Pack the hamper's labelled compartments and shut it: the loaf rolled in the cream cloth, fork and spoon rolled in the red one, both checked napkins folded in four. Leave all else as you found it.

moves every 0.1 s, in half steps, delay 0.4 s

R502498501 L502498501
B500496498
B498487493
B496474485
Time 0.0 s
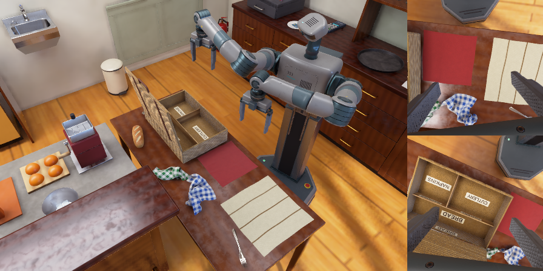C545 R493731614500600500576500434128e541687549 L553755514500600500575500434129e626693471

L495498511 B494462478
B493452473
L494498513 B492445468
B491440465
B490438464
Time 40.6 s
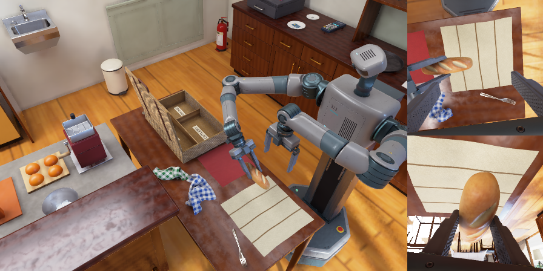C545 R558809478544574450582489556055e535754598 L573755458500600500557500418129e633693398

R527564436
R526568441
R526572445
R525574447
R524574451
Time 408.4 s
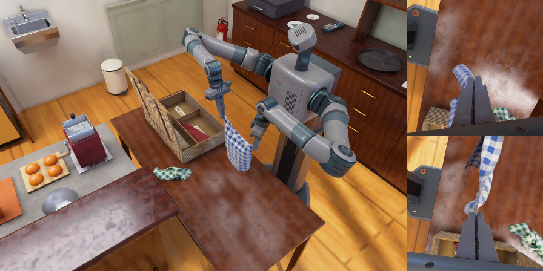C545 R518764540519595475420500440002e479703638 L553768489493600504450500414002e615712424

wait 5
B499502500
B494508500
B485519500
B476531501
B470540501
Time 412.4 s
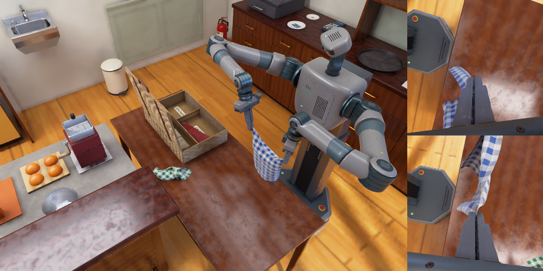C545 R554774527520594474420500440002e513709625 L589780476497600502449500414002e648719412

R466538503 L464536502497486493500
R462538503497500498500 L464534502496486492500
R463538501497500498500 L466532501496484492500
R464536499497500498500e498526513 L464530499496482492500
R464536499497500498500e499524509 L463528497496480492500
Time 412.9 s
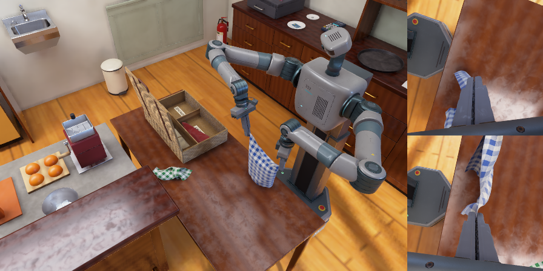C545 R550784527521593471420500440002e511716627 L586791475503600499454500411002e641723414

R464534499496500499500 L463526497496482492500
R470530498 L471520497497484493500
R477522499497502501500 L478514497498488496500
R488512499
hold
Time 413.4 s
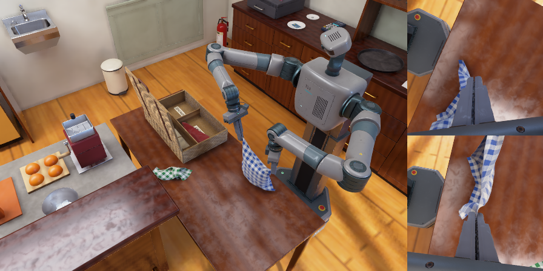C545 R542793527524592469420500440002e511723631 L577798475510599497465500406002e632727418

R502498501500500500500
R503498499
hold
hold
hold
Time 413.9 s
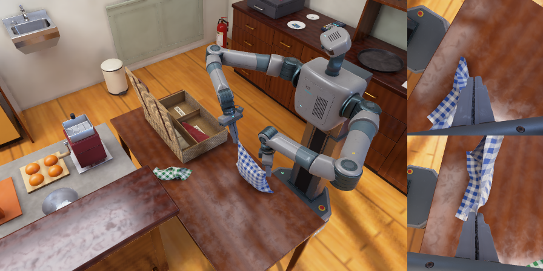C545 R537797527524591467419499441002e511726633 L572801474514599496473500404002e627728421

hold
hold
hold
hold
hold
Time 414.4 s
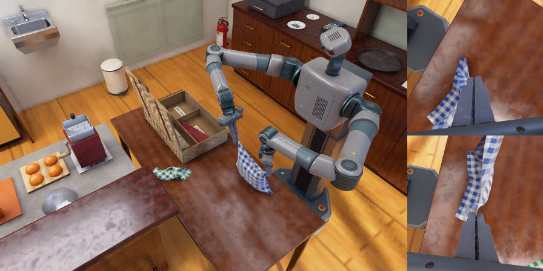C545 R536797526524591467420500441002e511726633 L572801474513599496473500404002e627728421

hold
hold
hold
hold
hold
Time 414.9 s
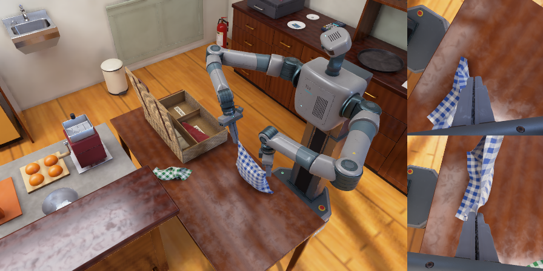C545 R537797526524591467420500441002e511726633 L572801474513599496473500404002e627728420

hold
R497504498 L495506497500496500500
R487512494 L488512492499490497500
R479522488 L479520488499486497500
R473530483498500499500 L473526483501482496500
R469534481 L468530483499480497500
R468536480 L469532481498480496500
R466534482 L468530480498480496500
R466534482 L469530478499478497500e478518514
R468532480 L468530480499478497500e477518516
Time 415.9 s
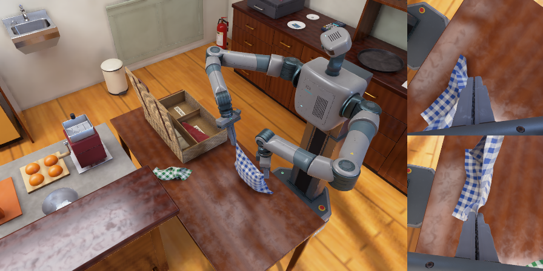C545 R533801525524591467420500440002e511728631 L569804473515599497480500402002e625730422

R467532477 L467530477499478497500e477516516
R467534477498502499500 L467530477499480494500
R467532477 L468528476499480494500
R468532476 L468528476501482496500
R468530476499500502500e496516463 L468528476501482496500
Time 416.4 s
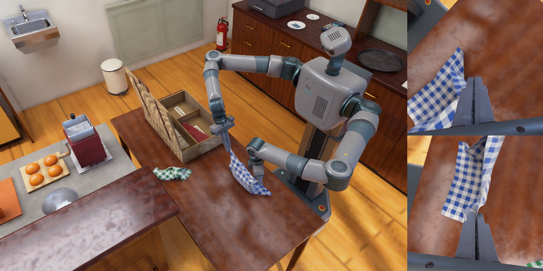C545 R526808521525591467420500440002e510733627 L562811468519598499496500400002e621734424

R468530476 L468528476502484494500
R468530476 L468528476500484493500
R467530474 L467530477500484493500
R465528476 L465528476500484493500
R465528476 L467526474502484494500
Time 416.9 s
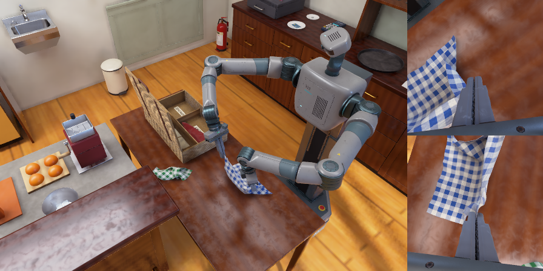C545 R518816516526590466420500441002e509738622 L554818463523597503510500400002e616738428

R465528476 L468526476502482494500
R467528474 L468526476502482494500
R468528476 L468524476499484494500
R473522479 L473520479499488494500
R481514485 L481516485499490497500
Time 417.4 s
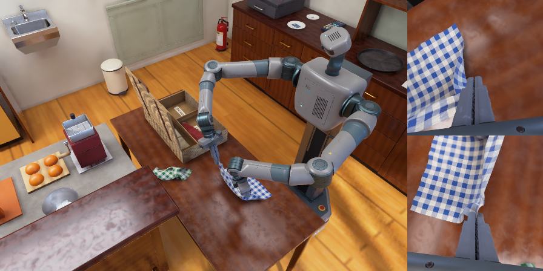C545 R510823510525591466420500440002e509742615 L546824458529596507522501402002e609743434

R490506490 L490508490
hold
R501498498
hold
hold
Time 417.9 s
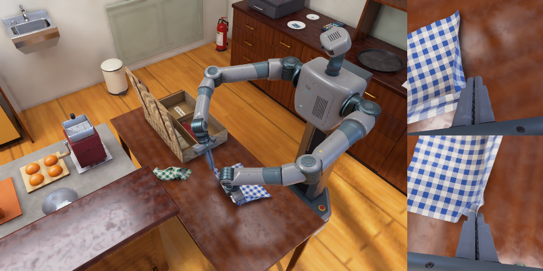C545 R503829505525591466420500441002e509746608 L539829453532594511532500405002e602748443

hold
hold
R499504497503500499500 L499504497499498502500
R495512494506498499500 L496510492
R487522486509498501500 L489520488497496505500
R483530483513498502500 L483528483495496507500
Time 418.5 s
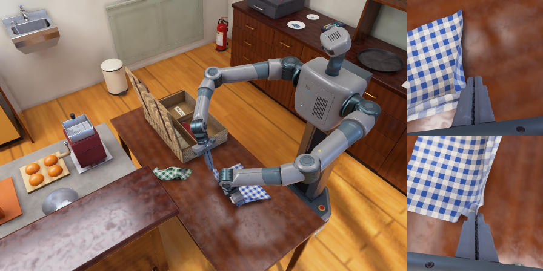C545 R503829505525591466420500441002e509746608 L539830453532594512534500406002e601748444

R479534481515498503500 L481532482497494508500
R479534481516498501500e511512420 L479534481497494508500
R478534482515498503500 L481534482496494509500
R478534482515498503500 L480534484496496509500
R478534482518498503500 L481534482496496509500
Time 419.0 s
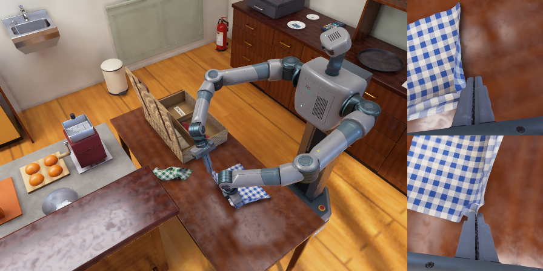C545 R500832503526592470420503440002e509748602 L536833451530595511535500406002e600750445

R481536482520500502500 L481534482497496508500
R481536482520502502500 L481534482497496508500
R481534482519502504500 L481534482497496508500
R483528486517502504500 L486528485497496505500
R490520490512502504500 L491522492498496503500
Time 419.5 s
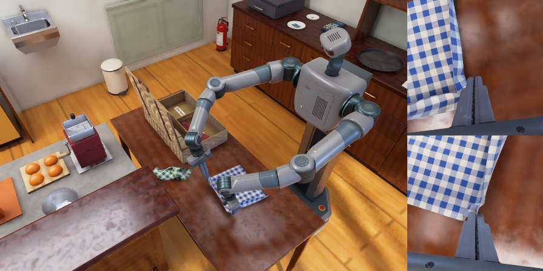C545 R495840499525595482421509439002e512751586 L531841447524597510539500408002e598755449

R496510495 L498510496
hold
R502498501502500501500
L506498502499500502500
hold
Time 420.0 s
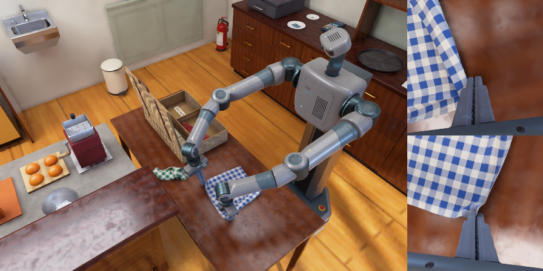C545 R491848495524597494421516441002e518756569 L527848443520598509541500409002e594759456

hold
L508496503
hold
hold
hold
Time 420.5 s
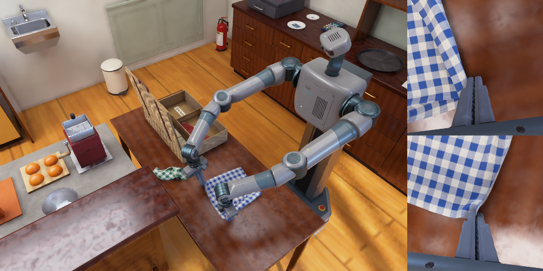C545 R490849495524597496420517442002e519756567 L526849443519598509542500409002e594760457

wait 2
R505496503 L508494503
hold
L508496503
R503496502
hold
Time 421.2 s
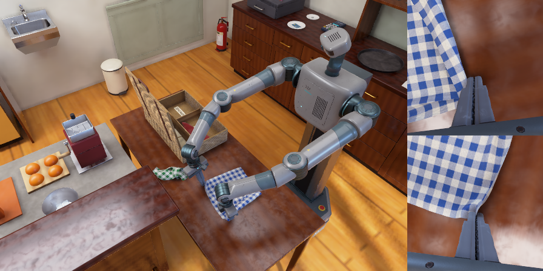C545 R490849495524597496420517442002e520756567 L526849443519598509542500409002e594760457

L507496505
hold
R502498501500500500510 L506496502500500500510
R500500500499500502507 L507498500500500500507
R497500498497500505500 L507498500500500500503
R492500494495502507503 L508498498
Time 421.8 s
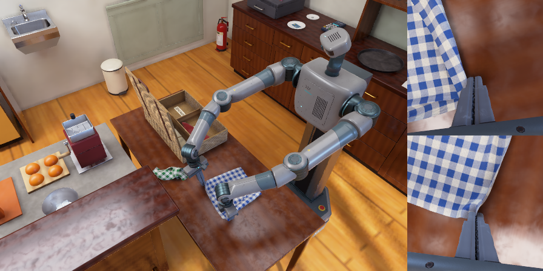C545 R490848495524597496420517442002e519756567 L526849443519598509542500409002e595760456

R488500492494502508508 L509498497500500500505
R488500492494502508500 L509498497
R488498492494502508500 L509498497500500500506
R487498494494502508500 L508496498
R487498494494502508500 L510496500
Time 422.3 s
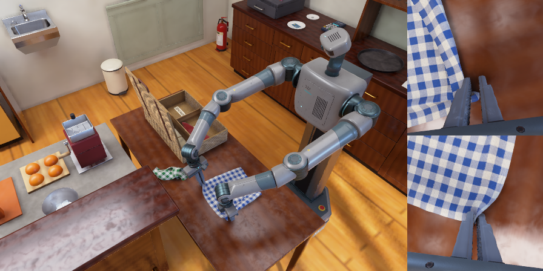C545 R489849495522597494420514442012e519756568 L526849443519598509542500409015e595760456

R491498496 L510496500
R495496497497500505503
hold
L506496502500500500503
R503498502 L506496502500500500503
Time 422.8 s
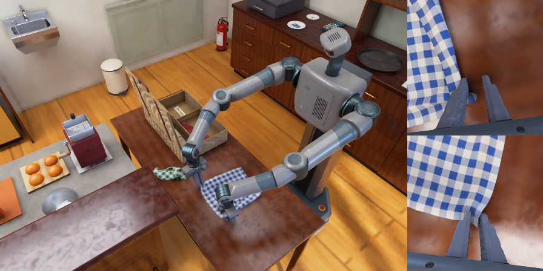C545 R486849493516598490419507443016e518756569 L527849442519598509542500409027e595760456

hold
hold
hold
hold
hold
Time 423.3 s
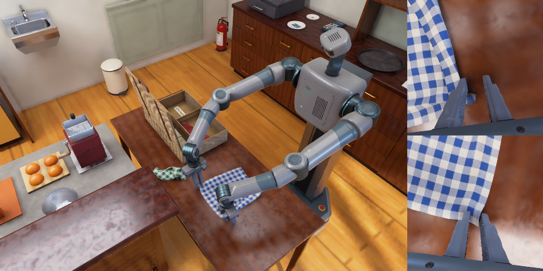C545 R485849492514598489418505442019e518755570 L527849441519598509542500409030e595760456

hold
L509496504
hold
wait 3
R502482501499502502503 L507482500
R502464501498502503508e494476508 L510466500
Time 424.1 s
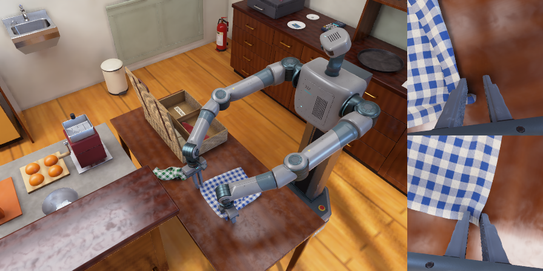C545 R485849492514598488418505442019e518756570 L527849441519598509541500409030e595760455

R503442502494502505500e484456523 L513446499500494500500
R508430506494502505500e482450534 L516432501500486500503
R522424510493500503500 L520428509501476498500
R535428519493500500505 L527428517502468497500
R548434526493500495500 L536434522505464496500
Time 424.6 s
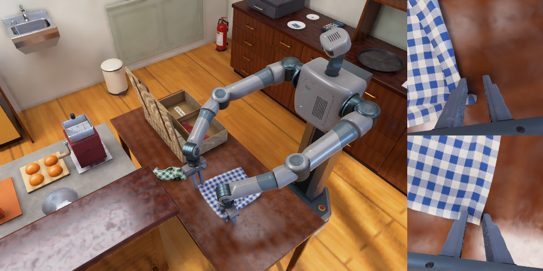C545 R485847492513598488418504443027e517754571 L528847441519598509541500409030e596758453

R554440530493500495503 L540438527505462496500
R558446533495500494500 L546444529505460496500
R561450532495500494500 L544450531505460496503
R554456530495500494500 L542456527502458497500
R549462527493500495500e492480543 L538462526502458497500
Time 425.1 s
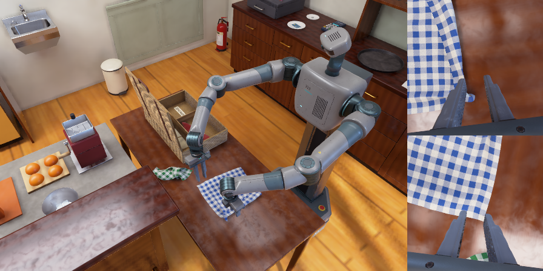C545 R489833495511598483418499443032e512742583 L532833443519597512557500418033e603750442

R545468523495500497500 L535468524501458498500
R543470522495500497503 L533470523503458499500
R541472521 L531472522502458501500
R538474522496500495500 L532472520502458501503e542480468
R538474519e498490520 L531474522500458500500e539480471
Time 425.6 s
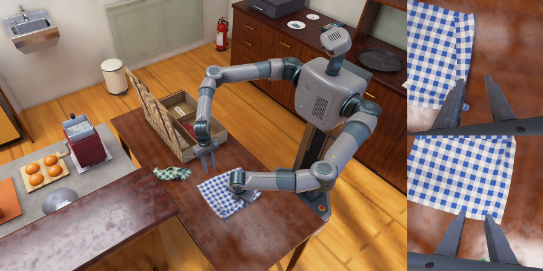C545 R501823501514597478417499444035e509736597 L540823449516597519579500438036e614744430

R537476521496500495500 L530476520501458498500
R536478518 L528478519503458499500
R535484517497500498500 L528482519503458499500
R531486514497498498503 L529486518502458501500
R530488513495498497500 L526490518500460500500
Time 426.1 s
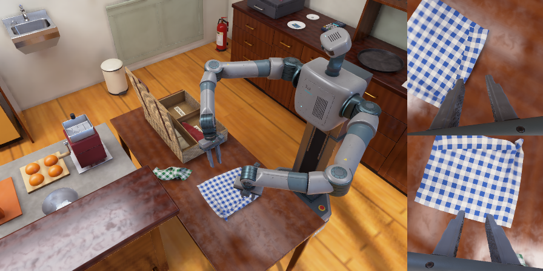C545 R509817505516596475417500444038e508733605 L546817453508597523594500465039e624740422

R524492511 L523492513500466500500
R518494510497500498500 L516494511500474500500
R511498505 L510496507
R508498503
hold
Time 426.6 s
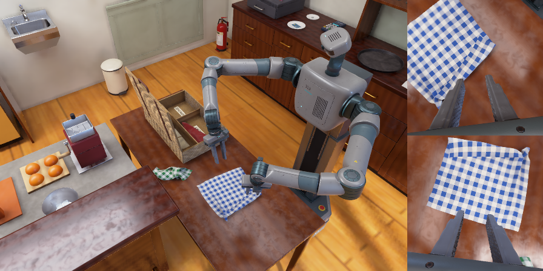C545 R516814509518595473418500443041e508731610 L552814457501597526600500496039e633738417

hold
hold
hold
L500498500500498500500
L498500499
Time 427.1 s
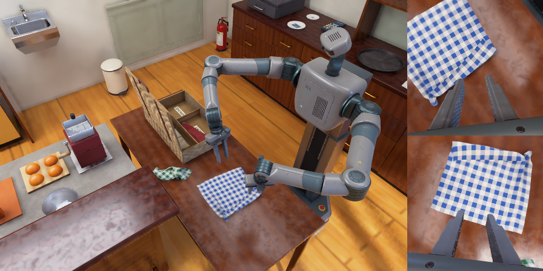C545 R518813510519594472418500443041e508731612 L554813458498597526600500508039e636738415

hold
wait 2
R502500501500500500507 L499498502500500500509
R504506498500502500500 L493504507500496500500
R506514495500502500520 L486512513498492499516
R510526490500504500500 L476524520496486499500
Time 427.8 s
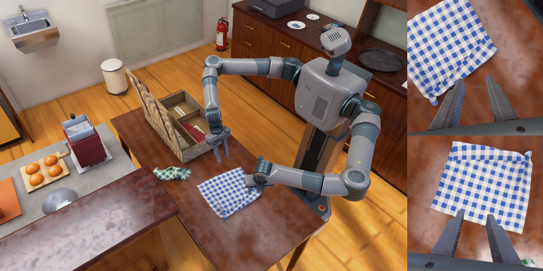C545 R518813510519594472418500443041e508731612 L553813458498597526600500508039e636738415

R512534486500504500515 L467532526494482498514
R512542486500504500500 L465538529491478499500
R514544487500506500515e500520476 L465542529491478499516
R514546487 L467546526491476499500
R514548487499506502516 L470548526493476500516
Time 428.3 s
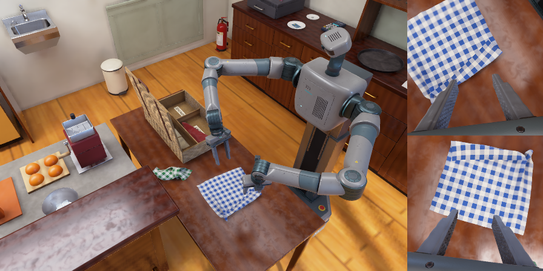C545 R519816508519594471417500444076e508732611 L550816460497597524599500514076e633739417

R514550487500506500500 L472550522493474500500
R511552488500506500513 L476552520493474500513
R510554490500506500500 L480554518494476498500
R507554490 L486556517494480498500
R507554493 L489558516496488499500e473530525
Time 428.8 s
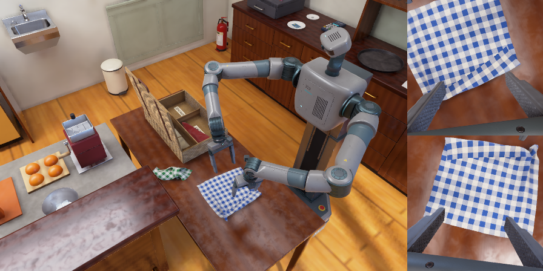C545 R521827505518594471415500448108e508737607 L543826466495598518595499531109e624742422

R506554495499502502504 L493560514497494501504e477532523
R506556495 L494560513
R505554496 L499560509
R504546498500500500500e505528479 L499550504
R504536501 L501534503
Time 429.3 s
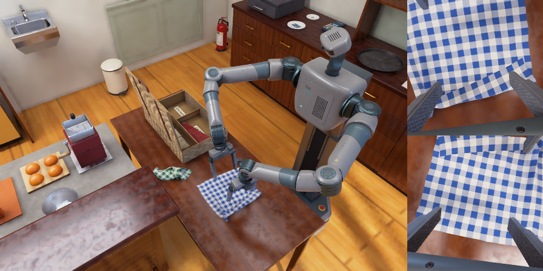C545 R522838503517594470413500450125e509744603 L538838470494599513590500544126e618748427

R503520499 L502518501
hold
hold
hold
hold
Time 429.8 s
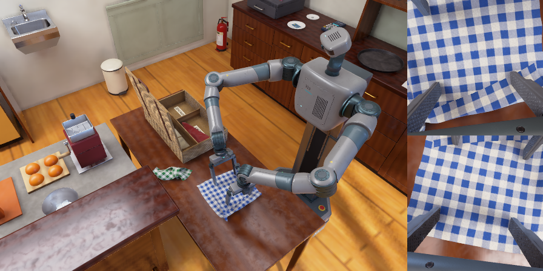C545 R523849502517594470413500451125e510750600 L537849471494599513589500545125e616754430

R502502501 L503500499
R502506501 L504500498
L506500492
L509498487
L511498481
L512498479
L512498479
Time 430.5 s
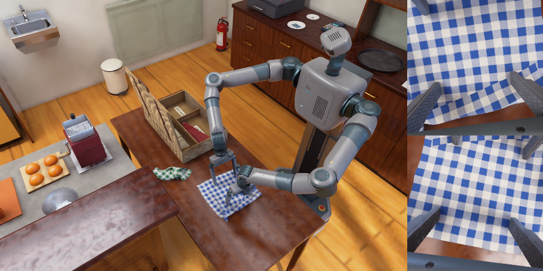C545 R523849502517594470413500451125e510750600 L538850471494599513589500545125e616755430

L512498479
L512498479
L512500479
L512500479
L512500479
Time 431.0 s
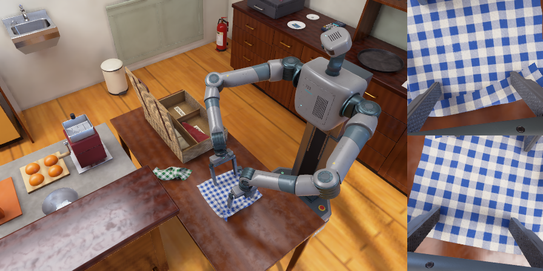C545 R523849502517594470413500451125e510750600 L540850467494599513589500545125e618755428

L513498477
L513498477
L512500479
L512500479
L512500479
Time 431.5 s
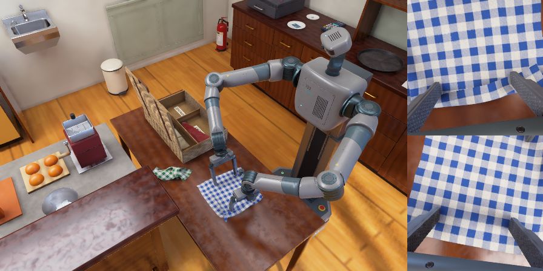C545 R523849502517594470413500451125e510750600 L542850462494599513589500545125e621755426

L512498479
L509498484
L506498487
L505498493
hold
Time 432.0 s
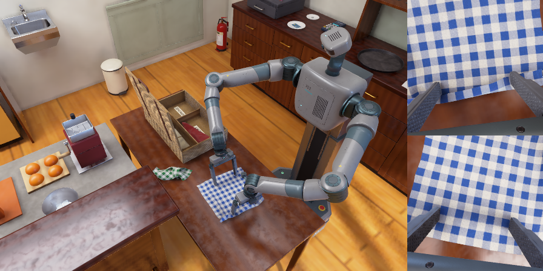C545 R523849502517594470413500451125e510750600 L544850457494599513589500545125e625755424

hold
hold
hold
hold
hold
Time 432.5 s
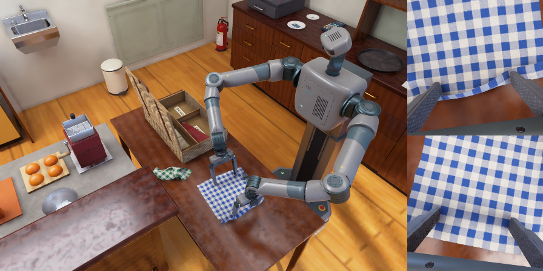C545 R523849502517594470413500451125e510750600 L545850455494599513590500545125e626754423

L503498495
L507498490
L510498482
L512500479
L514500476
L514500476
L515498474
L515498474
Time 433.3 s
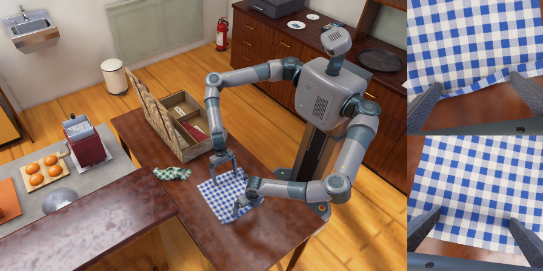C545 R523849502517594470413500451125e510750600 L546850454494599512590500545125e627754422

L515498474
L514498476
L513500475
L513500475
L514500473
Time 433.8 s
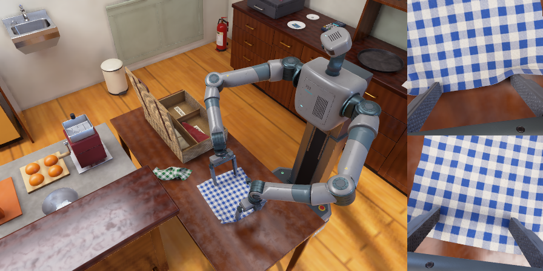C545 R523849502517594470413500451125e510750600 L549850448494599513589500545125e631754420

L515498474
L515498474
L514498476e509492494
L511498481e505492496
L507498486e501496498
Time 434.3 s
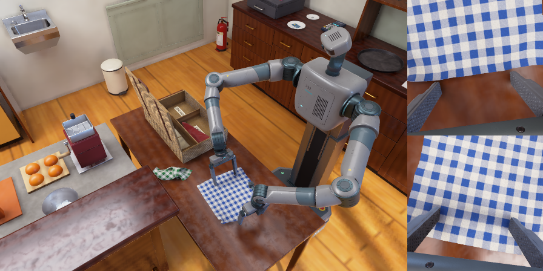C545 R523849502517594470413500451125e510750600 L552850443494599513590500545125e634754418

L506498492e500502500
hold
hold
hold
L505488493500500500497
